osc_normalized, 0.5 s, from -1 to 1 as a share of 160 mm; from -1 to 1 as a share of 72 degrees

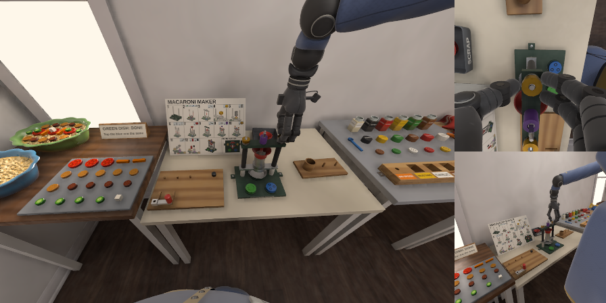R 641 -137 246, 0 1 -100, -99 -14 0, 29, tips 0 -27 176, 15 25 177, -15 26 178. Head 8 42. Camera 138 7 587, 74 11 -67, 14 -99 0

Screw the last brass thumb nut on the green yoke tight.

[-0.011, 0.012, -0.004, -0.003, -0.004, 0.733, 0.58, 0.000, -0.006, 0.000, 0.000, 0.008, 0.003, 0.000, 0.003, 0.006, 0.000, 0.000]
